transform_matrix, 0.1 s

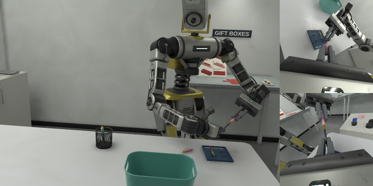R 423 -100 105, -11 96 -26, 99 11 0, 7. L 414 -11 149, 10 -86 -50, -83 -35 44, 10. Base. Camera 1198 -893 528, -87 42 -25, 43 90 3
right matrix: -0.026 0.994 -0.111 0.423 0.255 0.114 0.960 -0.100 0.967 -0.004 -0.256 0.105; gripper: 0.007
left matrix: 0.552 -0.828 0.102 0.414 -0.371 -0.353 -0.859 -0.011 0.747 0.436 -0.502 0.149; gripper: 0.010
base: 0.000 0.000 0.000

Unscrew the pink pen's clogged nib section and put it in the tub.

right matrix: -0.019 0.995 -0.099 0.429 0.261 0.100 0.960 -0.124 0.965 -0.007 -0.261 0.094; gripper: 0.000
left matrix: 0.552 -0.828 0.102 0.414 -0.372 -0.353 -0.858 -0.011 0.747 0.436 -0.503 0.149; gripper: 0.000
